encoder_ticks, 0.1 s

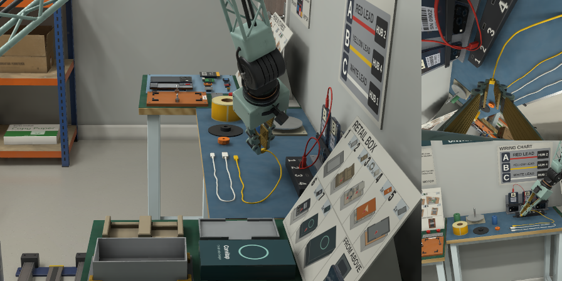R joints -30 50 107 98 28 -1, 718 581 81, 11 60 -79, -85 -35 -39, 16. Torso joints 156. Camera 446 -1164 738, 7 93 -35, 100 -7 2
1705,2620,3266,3167,2366,2032,16,156

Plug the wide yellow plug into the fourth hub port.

1692,2600,3271,3126,2290,1993,0,156
